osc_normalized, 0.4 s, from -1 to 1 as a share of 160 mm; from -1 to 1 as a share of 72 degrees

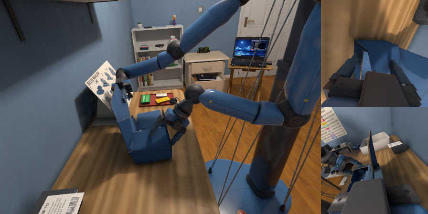R 652 -87 210, -1 98 -20, 99 -3 -15, 7. L 495 78 98, 58 -1 -82, 82 -2 58, 94. Base. Camera 549 636 565, -9 -86 -50, -99 14 -7

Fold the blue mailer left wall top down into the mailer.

[-0.119, -0.023, 0.046, 0.004, -0.009, 0.001, 1.00, 0.057, -0.038, -0.044, 0.005, 0.131, 0.005, -1.00, 0.000, 0.000, 0.000]
